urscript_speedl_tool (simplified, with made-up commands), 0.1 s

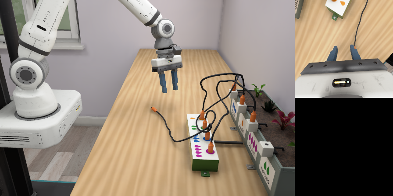R 86 362 902, 13 97 -19, -86 2 -50, 40. Base. Camera 464, 0 41 91, 100 0 0

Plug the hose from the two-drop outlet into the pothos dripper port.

speedl(in_tool([-0.062, 0.092, 0.070, 0.00, -0.73, 0.05]), a=5)
rq_move(161)
set_base([0.000, 0.000, 0.00])
